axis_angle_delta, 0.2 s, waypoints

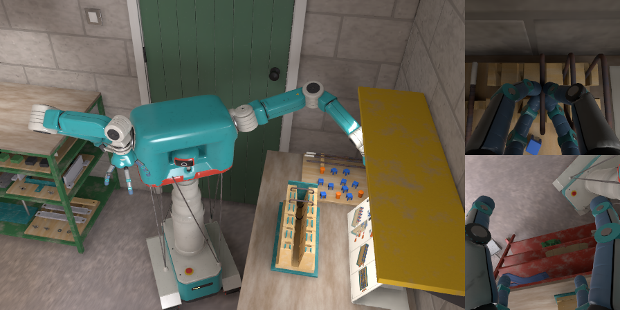R 322 -269 289, 0 0 -100, 0 100 0, 126, tips 0 -73 123, 72 0 123, 0 72 123, -72 0 123. L 428 761 120, 29 51 -81, 90 15 41, 4, tips 0 10 124, 11 0 123, 0 -7 123, -7 0 123. Base. Camera 1494 -293 1287, -74 26 -62, 33 95 1

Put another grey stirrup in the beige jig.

right position: 0.1 0.0 0.0
left position: -1.0 -1.4 5.1; rotation: -0.46 0.89 -0.01 0.4; gripper: 0.1; thumb: 0.0 -0.5 -0.2; index: -0.7 0.0 -0.3; middle: 0.0 0.5 -0.3; ring: 0.4 0.0 -0.3
base: 0.1 0.0 0.0
